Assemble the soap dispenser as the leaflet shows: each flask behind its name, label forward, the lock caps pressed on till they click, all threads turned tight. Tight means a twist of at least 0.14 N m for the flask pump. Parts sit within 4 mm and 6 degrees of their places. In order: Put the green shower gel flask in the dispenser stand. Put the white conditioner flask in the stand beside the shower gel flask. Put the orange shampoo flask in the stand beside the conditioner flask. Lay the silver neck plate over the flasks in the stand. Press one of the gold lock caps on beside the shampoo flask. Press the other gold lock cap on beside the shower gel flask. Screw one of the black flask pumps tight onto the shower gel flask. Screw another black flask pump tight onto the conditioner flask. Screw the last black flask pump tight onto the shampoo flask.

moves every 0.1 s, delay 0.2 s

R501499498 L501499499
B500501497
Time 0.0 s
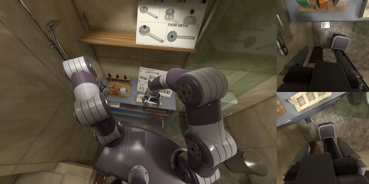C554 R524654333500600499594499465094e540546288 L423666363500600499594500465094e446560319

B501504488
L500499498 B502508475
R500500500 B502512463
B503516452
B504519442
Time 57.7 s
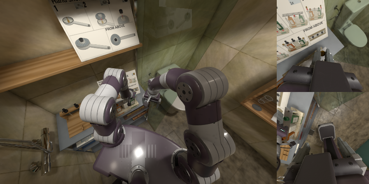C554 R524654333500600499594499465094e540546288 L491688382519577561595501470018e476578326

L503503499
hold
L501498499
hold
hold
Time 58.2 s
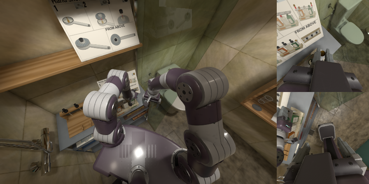C554 R524654332500600499594499465094e540546288 L494691383522576561594500466018e477581328

L500504500
L499510501
L499512500
L500510500
L501509499
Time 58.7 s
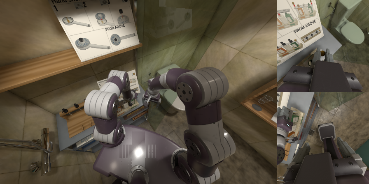C554 R524654333500600499594499465094e540546288 L494694384522576561594500466018e477583329

L501508498
L501507498
L501507499
L501506499
L501507499
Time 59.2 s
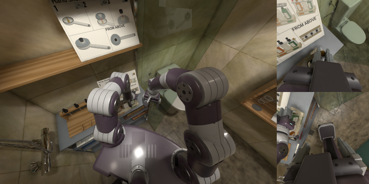C554 R524654333500600499594499465094e540546288 L494699384522576561594500466018e478588331

L501507499
hold
hold
hold
L501503499
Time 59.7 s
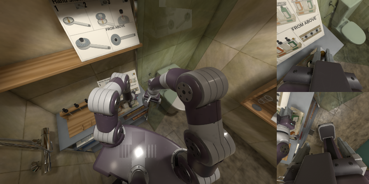C554 R524654333500600499594499465094e540546289 L494699384522576562594500466018e478589332

L501501499
L501498499
L501496499
hold
hold
L501496499501500499518
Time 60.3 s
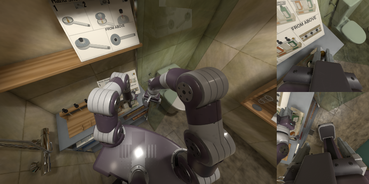C554 R524654332500600499594499465094e540546287 L494699383522577560594500466018e478588330

hold
L501498497500500500500
hold
hold
hold
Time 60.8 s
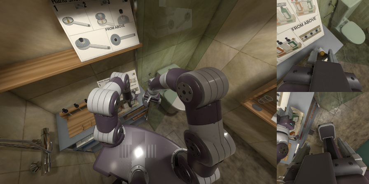C554 R524654333500600499594499465094e540546288 L494699384523576561594500466036e478588331

hold
hold
L500499498
hold
L500499498
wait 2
L499491493
L496483487500499500500
L490476486497495499500
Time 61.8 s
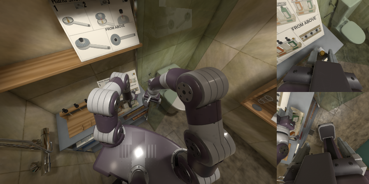C554 R524654333500600499594499465094e540546288 L494698383523576561594500466036e477587330

L484474488493489497522
L473478489489479495500
L461486489485470494500
L448494488485467495500
L438499487486468496500
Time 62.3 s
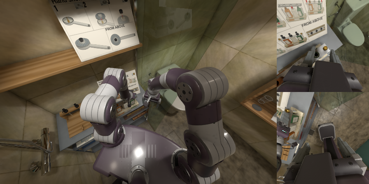C554 R524654333500600499594499465094e540546288 L484687377514582556599492488058e473573325

L433503485488471497500
L432504484490474498500
L432505483491477499500
L432505483492478499500
L432507481492479499500
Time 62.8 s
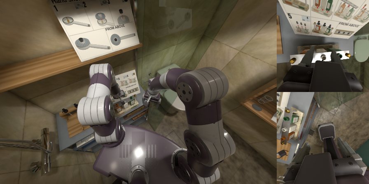C554 R524654333500600499594499465094e540546288 L452688370495592538591488541058e457570324

Re500500499 L432507480492480498500e459505503
Re500501499 L433506480493481498500e452502511
Re500502500 L434506481494481497500e448500514
L448504486496485497500
L466502492497490498500
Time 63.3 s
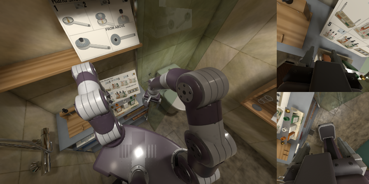C554 R524654333500600499594500465094e540547288 L419692362488597522570493571058e435571330

L476500495499493499500
L480500495499493499500
L482501496499493498500
L482502496498494498500
L481502497498494498500
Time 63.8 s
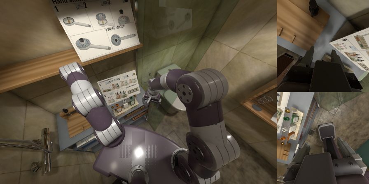C554 R524655333500600499594499465094e541547288 L405694360488598516557494582058e428574329

L470504503497486496500
L455506511495477493500
L449511517494473492500
L451514520494475493500
L463515516496483495500
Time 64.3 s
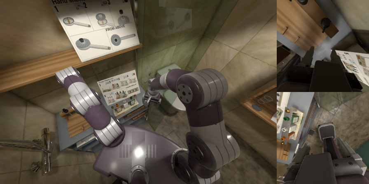C554 R524655333500600499594500465094e540547288 L386697363495600506532496595058e416586330

L476513508499491498500
L488508502
L496503500
L500499500500500501500
L501499499
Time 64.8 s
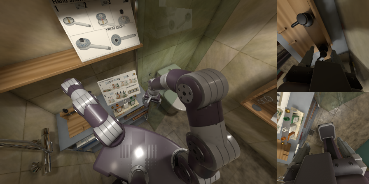C554 R525655332500600499594499465094e541547287 L372704368501600500510500600058e411602331

hold
hold
L500505499
L499513500501499501460
L499512500501499501460
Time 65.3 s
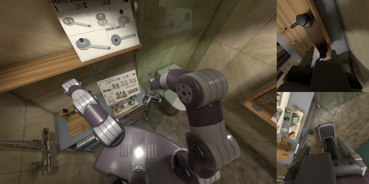C554 R525655332500600499594499465094e541547287 L372704368500600500510500600058e411604332

L500505499501499500460
L500500499501500500490
L501500498500500500490
L501500498500500500490
hold
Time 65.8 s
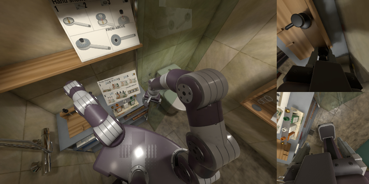C554 R525655333500600499594499465094e541547288 L371708369500600501509499600032e410607332

hold
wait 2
L502491498505500505500
L504480496510500510500
L508467492513500513500
L512459488512500513500
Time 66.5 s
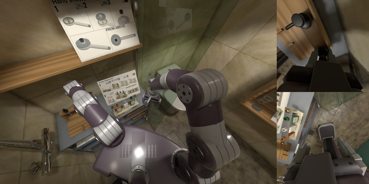C554 R525655332501600499594499465094e541547287 L371707369497600503509497600032e411604331

L512455487509500510500
L513455488
L519457491499502500500
L529460495496505497500
L545468500495507495500
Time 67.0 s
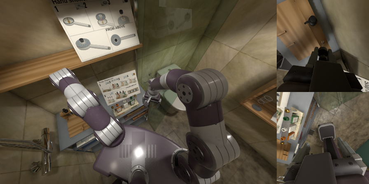C554 R524655333500600499594499465094e540547288 L377685363479595521511481597032e420572323

L560476505496508494500
L567482508496507494500
L569485509497506494500
L568487510498505495500
L568489510498505495500
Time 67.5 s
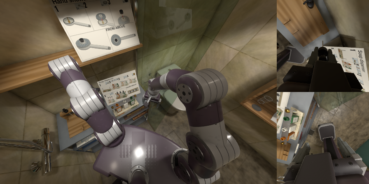C554 R524655333501600499594499465094e540547288 L405671365487598517521486597032e437558323

L569490510498505495500
L570491510497505495500
L570492509497505495500
L570493509497505496500
L570494509497505496500
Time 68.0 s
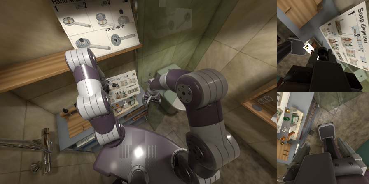C554 R524655333501600499594499465094e540547288 L436667369494599514528488595032e452553324

L569496510496505496500
L566500509495506497500
L560504507494508498500
L544510504494508499500
L526513502495506500500
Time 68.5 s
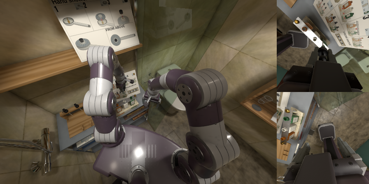C554 R524655333501600499594499465094e540547288 L474665375499600506538494592032e473554329

L511509500497504500500
L504503500
hold
hold
hold
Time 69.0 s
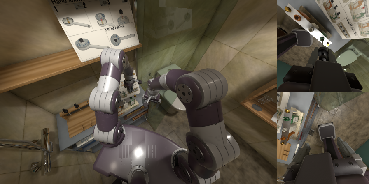C554 R524655332500600499594499465094e540547287 L483670376500600500545500589032e476558332

hold
hold
hold
L501498499
hold
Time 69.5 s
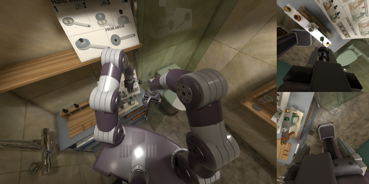C554 R524655332500600499594499465094e540547287 L483670376500600500545500589032e476558333

hold
hold
L498511496500499500500
L497525494500499501500
L498541496500499501500
L499551498
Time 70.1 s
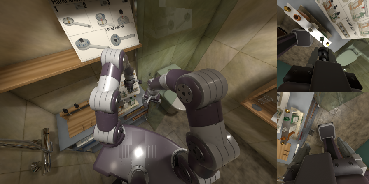C554 R524655333500600499594499465094e540547288 L483673375500600500544500590032e477561335

L500547498
L500533498
L501517498
hold
hold
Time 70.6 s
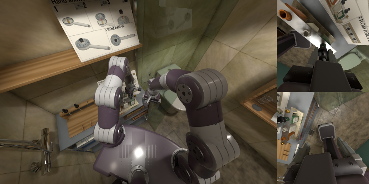C554 R524655332500600499594499465094e540547287 L483693374499600499544501590032e478575342

hold
L500503499
L500507500500499500500
L500509500
L501508499
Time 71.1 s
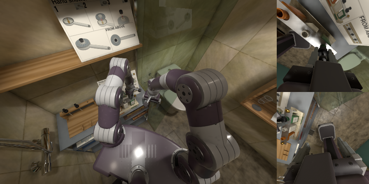C554 R524655332500600499594499465094e540547287 L483695375499600500544500590032e478576344

hold
hold
hold
hold
hold
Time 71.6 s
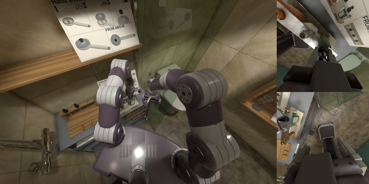C554 R524655332500600499594499465094e540547287 L483699375499600500543500590032e478579345

L500500498500516500500
L500500498500532500500
L500501498500545500500
L500501498500552500500
L500501498500556500500
L500501498500557501500
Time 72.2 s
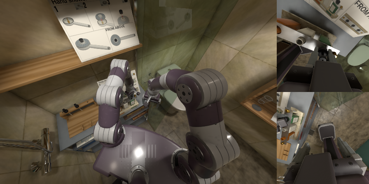C554 R524655332500600499594499465094e540547287 L483699375500600501575500566032e478579345

L500501498500557501500
L500501498500557500500
L500501498500556500500
L500501498500556500500
L500501498500557500500
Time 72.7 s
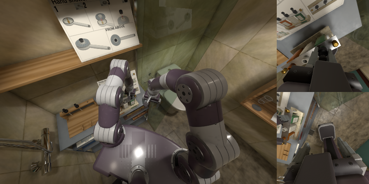C554 R524655333500600499594499465094e540547287 L482699375501600500592499460032e477579345

L500501498500557500500
L500501499500557500500
L500501499500557500500
L500501499500556500500
L500501499500556500500
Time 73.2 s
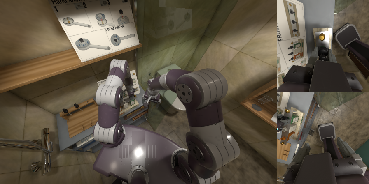C554 R524655333500600499594499465094e540547288 L482699375501600499513499401032e477580345

L500501499500557500500
L500501499500557500500
L500501498500557500500
L500501498500555500500
L500501499500547500500
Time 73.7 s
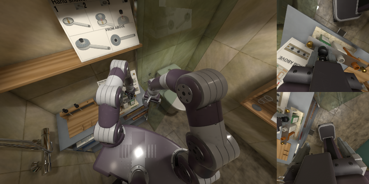C554 R524655333500600499594499465094e540547288 L482699375500600498428499430032e477580345

L500501499500536500500
L500501499500520500500
hold
hold
L500501498500500500513
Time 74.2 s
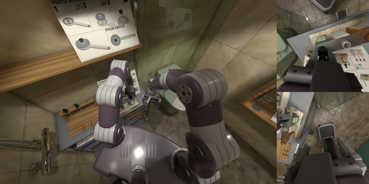C554 R524655333500600499594499465094e540547288 L482699376499600498400499497032e478580345

hold
L500500499
hold
L501496499
L501484498
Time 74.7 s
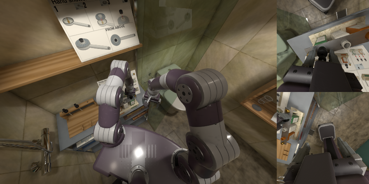C554 R524655332500600499594499465094e540547287 L482700375499600498400499497045e478580345

L501472498501499500500
L501469499502496500500
L501474499501490500500
L501485499500478500500
L501495499500467500500
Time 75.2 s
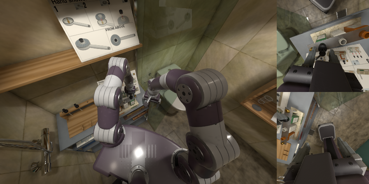C554 R524655332500600499594499465094e540547287 L482691375500600500400500495045e477573341

L501499499500456500500
L501499499500448499500
L500499499500445499500
L500499498500444500500
Re500501501 L501499498500444500500e501499504
